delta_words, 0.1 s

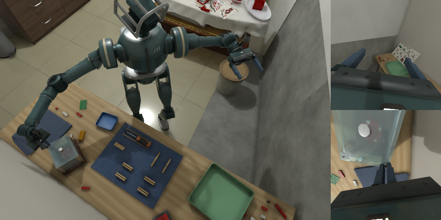R -678 1162 403, 0 100 -1, -48 -1 -88, 8. L 414 785 639, 38 13 -91, -92 -1 -39, 110. Base. Camera 1308, 1 88 48, 100 -1 0

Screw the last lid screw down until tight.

R right 1 up 1 away 1 cw 30 close 8 L right 0 B500500500
